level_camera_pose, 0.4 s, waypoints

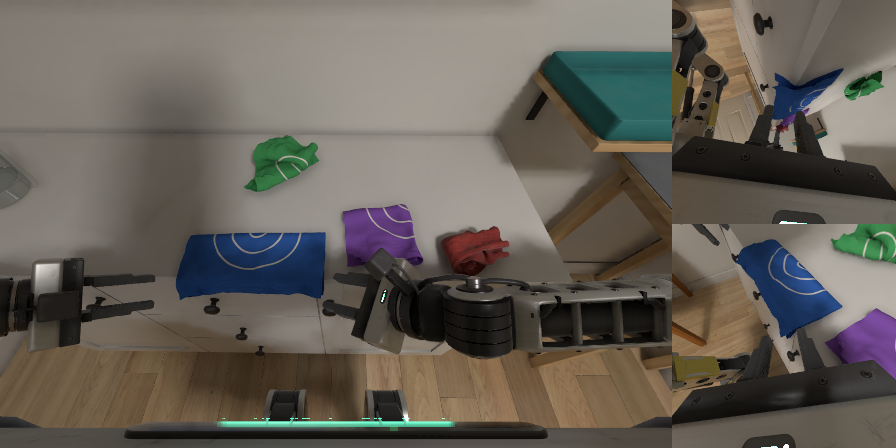R 2 419 167, -69 62 38, 36 -18 92, 36. L -301 417 167, 73 58 37, 1 -54 84, 30. Base. Head 0 54. Camera 1264, 0 81 58, 100 0 0
R500605292431562538536482592036 L425604292573558537501446584030 B500500500 E500500

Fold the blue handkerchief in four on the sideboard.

R501607291424554536554522581039 L425604292573558537501445584030
